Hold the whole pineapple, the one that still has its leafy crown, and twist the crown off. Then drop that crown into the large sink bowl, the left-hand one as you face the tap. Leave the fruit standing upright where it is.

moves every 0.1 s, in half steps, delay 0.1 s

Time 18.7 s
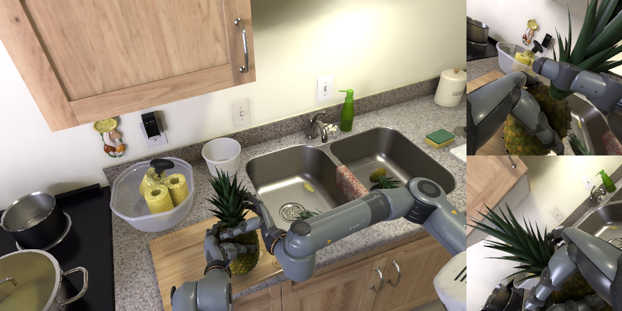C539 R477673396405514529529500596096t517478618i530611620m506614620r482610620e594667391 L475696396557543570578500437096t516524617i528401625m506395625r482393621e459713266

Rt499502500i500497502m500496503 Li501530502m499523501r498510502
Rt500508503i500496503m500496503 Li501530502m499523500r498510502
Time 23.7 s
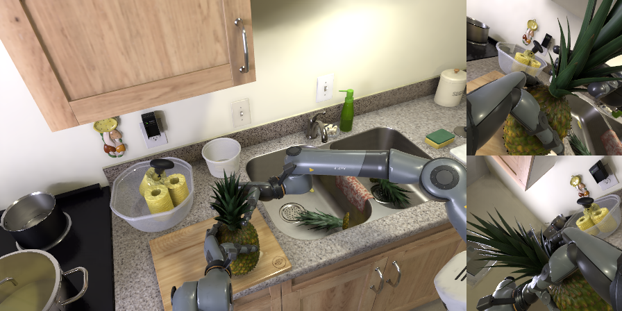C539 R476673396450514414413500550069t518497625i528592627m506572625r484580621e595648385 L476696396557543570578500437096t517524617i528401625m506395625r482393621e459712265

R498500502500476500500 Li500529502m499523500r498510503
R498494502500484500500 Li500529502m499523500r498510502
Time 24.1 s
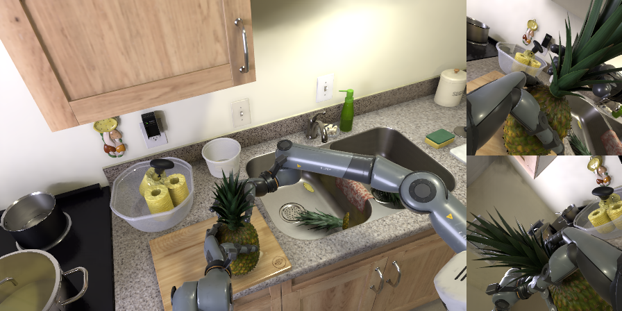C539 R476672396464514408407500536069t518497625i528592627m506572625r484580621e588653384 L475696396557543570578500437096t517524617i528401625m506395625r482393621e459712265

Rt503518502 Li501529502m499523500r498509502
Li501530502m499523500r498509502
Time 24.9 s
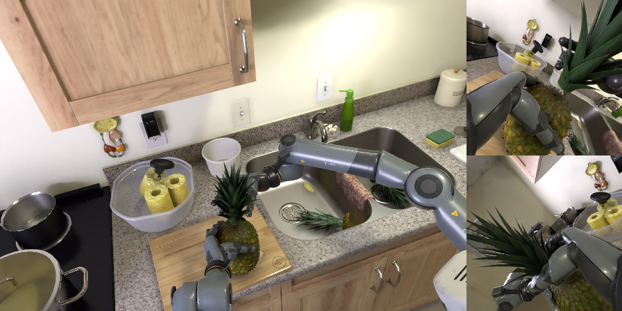C539 R480667399457514411410500543069t518497625i528592627m506571625r484580621e595647385 L476696396557543570578500437096t517524617i528400625m506395625r482393621e459712265

R549494557500528500500 Lt500501499i500499500m500499499r500499500
R552506563500532500500 Lt500501499i500499501m500499499r500499499
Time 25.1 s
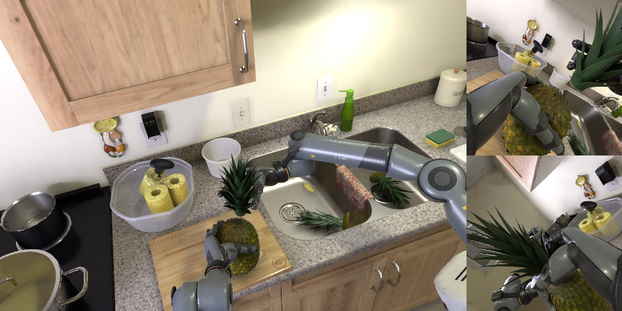C539 R485666406448514416415500552069t518497625i528592627m506571625r484580621e602644387 L476696396557543570578500437096t517526616i529398624m506392625r482391621e459713265

R552514565500534500500 Lt500501499i500500501m500499499r500499499
R551522561500536500500t503518503i500498500m500494499 Lt500500499i500500501m500498499r500498498
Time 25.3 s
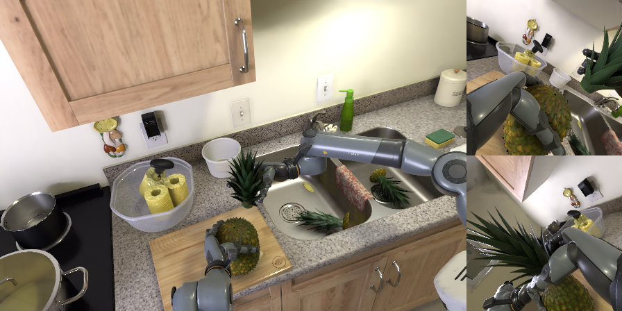C539 R490668413437514423423500563069t518497625i528592627m506571625r484580621e610642388 L476696396557542570578500437096t517530614i529394623m506391624r482391620e459713265

R547524559500536500500e556490503 Lt500501498i501492495m500492494r499492495
R543526556500536498500 Lt499504498i502484489m500487491r499489493
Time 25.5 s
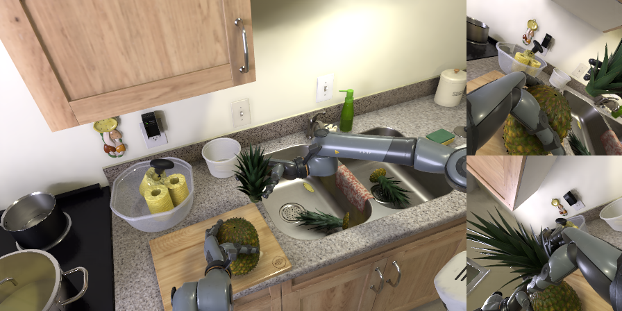C539 R494670418429514431430500571069t519497625i528593627m506572625r484580621e614641388 L476696396557542570578500437096t517531612i529393623m506390624r482390619e460713265

R539528554500536498500 Lt500506494i503478482m500482487r499487491
R539534554500536500500 Lt499507493i502480482m500488491r499487489
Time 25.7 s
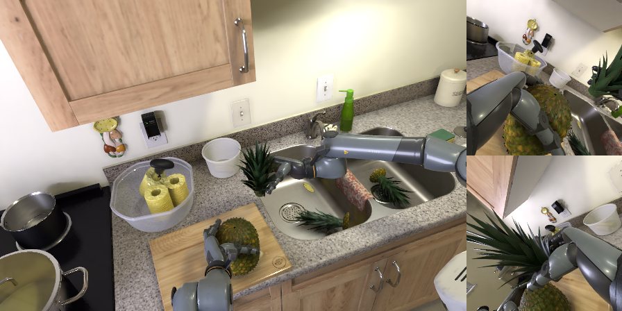C539 R499674426418514444444500583067t520499625i528592627m506572625r484580621e622641389 L476696396557542570578500437096t518532612i531380615m506379616r481380613e460713265

R537534552500534500500 L496500498t499509490i501489490m500490492r499490491
R536534549500536498500 L491494489t499506493i500497498r499493494
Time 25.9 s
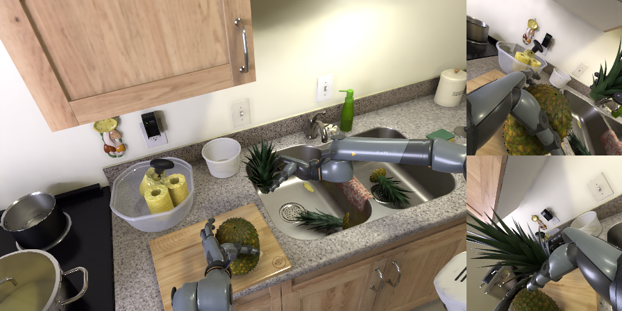C539 R502677431413514453452500588067t520499625i528592627m506572625r484580621e625642390 L476696396557542570578500437096t517536607i532371606m506373611r480375608e459713265

R532532545502536496500 L482486478
R530532541503534490500t501515502m500492498 L475480468t500501498
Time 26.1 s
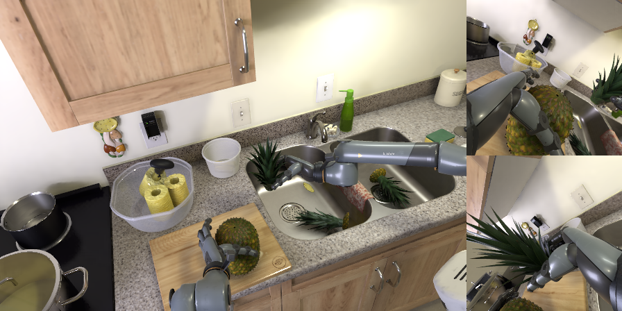C539 R507682439406516469468500595067t520499625i528592627m506572625r484580621e634650393 L474695394557542570578500437096t517537606i532370606m506369608r480370605e460713263

R530532541503532486500 L470474455t500500499
R529532539503532484500 L465470445t499500500
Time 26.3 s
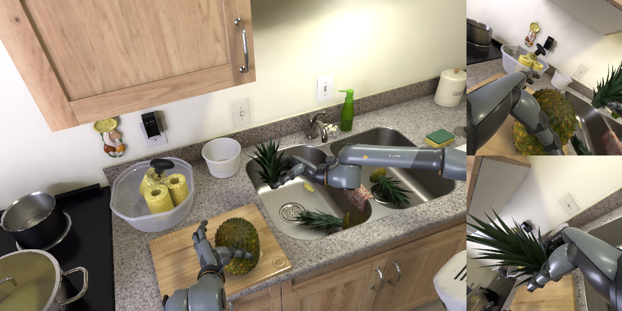C539 R510685444404521481480500598066t520499625i528592627m506572625r484580621e638657395 L470692389557542570578500437096t517537606i532370606m506369608r480370604e462714260

R528536541501532484500 L463464438
R528534543501532484500 L464458434500500500500t500501499
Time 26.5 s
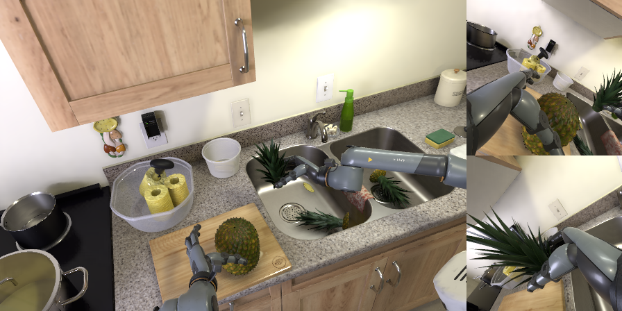C539 R513690449404528493493500600066t520499625i528592627m506572625r484580621e641666396 L466688382557542570578500437096t517537606i532370606m506369608r480370604e465715256

R524534540499532484500 L470458433
R522536540498532482500 L478462436
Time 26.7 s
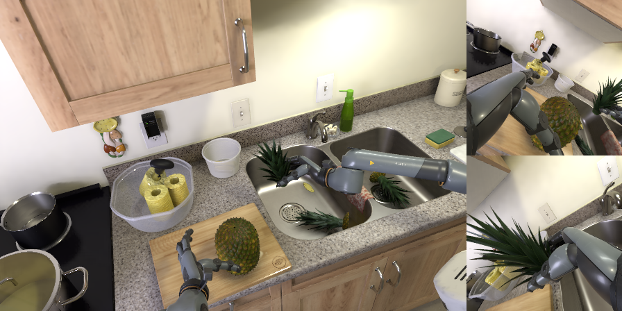C539 R516694454406534505505500600066t520499625i528591627m506572625r484580621e642669397 L463683375557542571578500437096t517537606i532370606m506369608r480370604e467716253

R520540540498530482500t500515501i501499499m500493498 L485466442
R520542540498530482500 L492470453
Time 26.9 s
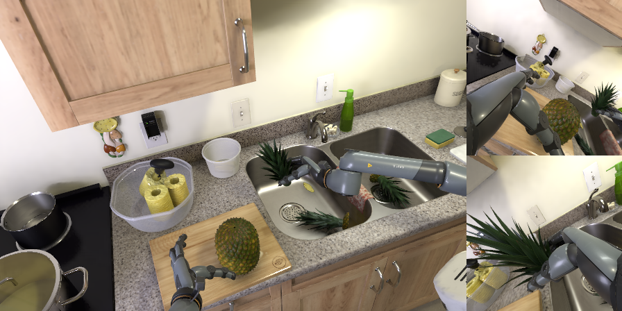C539 R519699459410541515516500599066t520499625i528591627m506572625r484580621e640670397 L461680368557542571578500437096t517537606i532370606m506369608r480370604e469717251

R520544542496530480500 L495476463
R520546542494530479500 L499482472
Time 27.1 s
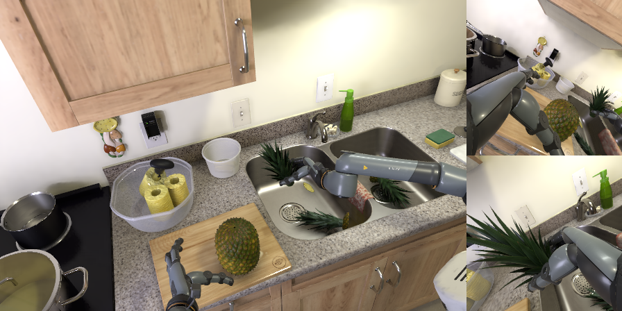C539 R521704464415548524527500596066t518498625i527591628m506571625r484580621e637670398 L461677364557542571578500437096t517537606i532370606m506369608r480370604e470717249

R520552544492528477500 L500490480
R520556546490524477500
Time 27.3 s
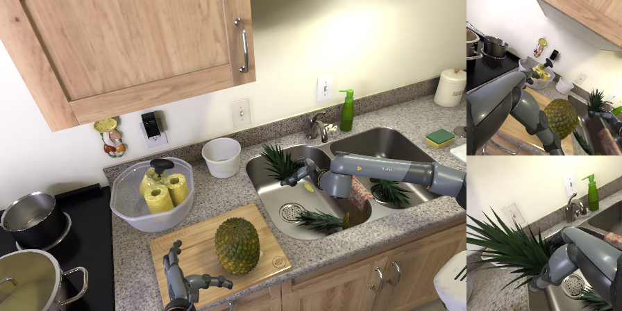C539 R524710469423555531538500593066t518498625i527591628m506571625r484580621e632671399 L461676361557542570578500437096t517537606i532370606m506369608r480370604e471717249

R522564550488518475500
R523574554488508473500
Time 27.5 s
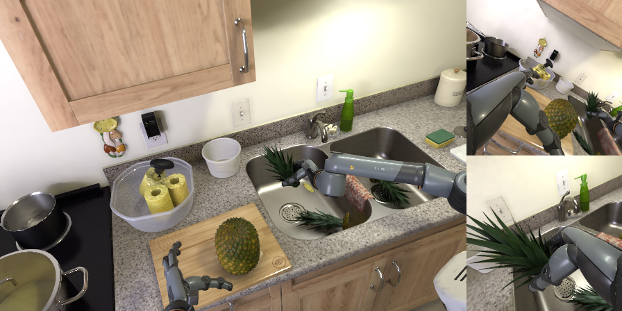C539 R526717474431564534544500590066t518498625i527590628m506571625r484580621e627672399 L461676361557542570578500437096t517537606i532370606m506369608r480370604e471717249

R523580556486502475500
R523582556486500477500
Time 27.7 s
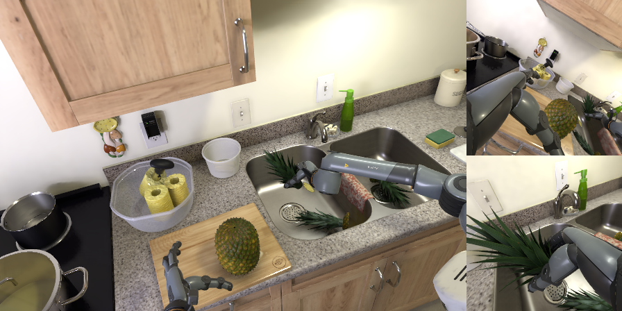C539 R529727481438572531545500589066t518498625i527590628m506571625r484580621e622676399 L461676361557542570578500437096t517537606i532370606m506369608r480370604e471717249

R519580552490500479500
R516578544493500483500
